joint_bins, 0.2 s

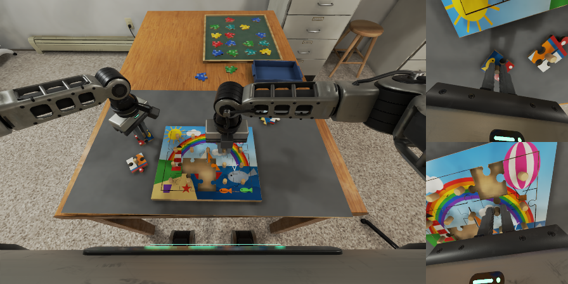R joints 70 21 -96 97 -111 80 -101, 388 -37 41, 0 0 -100, 0 -100 0, 16. L joints 63 47 -83 92 71 -77 -73, 452 239 32, 0 0 -100, -88 48 0, 11. Torso joints 375. Base. Head 0 57. Camera 110 0 514, 54 0 -84, 0 -100 0

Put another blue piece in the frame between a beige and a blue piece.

128 128 128 128 128 128 128 73 128 128 128 128 128 128 128 1 128 128 128 128 128 128
